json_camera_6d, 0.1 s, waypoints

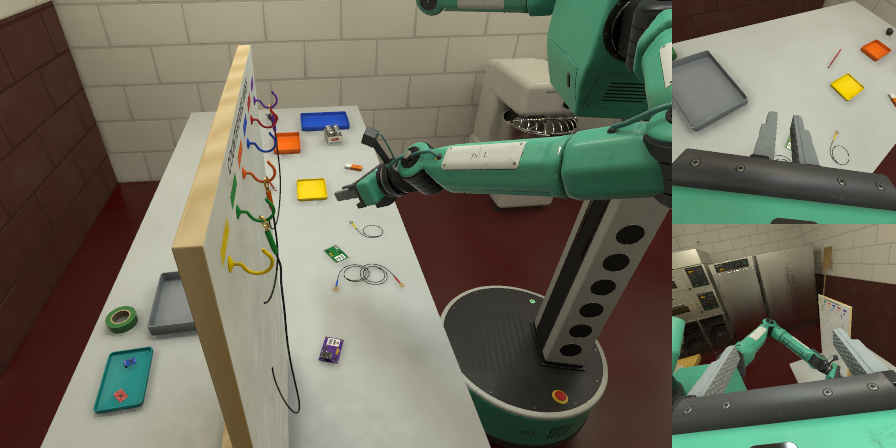R 328 -751 829, -15 64 -75, -99 -8 13, 110. L 18 -65 877, -64 14 75, 62 -49 62, 16. Base. Camera 727, -1 -80 -59
{"right": {"position": [0.328, -0.751, 0.829], "rotation": [-0.022, -0.760, -0.649, -0.989, -0.080, 0.127], "gripper": 0.110}, "left": {"position": [0.018, -0.065, 0.877], "rotation": [-0.456, -0.859, -0.232, 0.615, -0.493, 0.615], "gripper": 0.016}, "base": [0.000, 0.000, 0.000]}

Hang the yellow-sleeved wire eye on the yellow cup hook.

{"right": {"position": [0.328, -0.752, 0.829], "rotation": [-0.021, -0.760, -0.649, -0.989, -0.081, 0.127], "gripper": 0.110}, "left": {"position": [0.043, -0.049, 0.944], "rotation": [-0.438, -0.875, -0.206, 0.664, -0.469, 0.583], "gripper": 0.016}, "base": [0.000, 0.001, 0.000]}
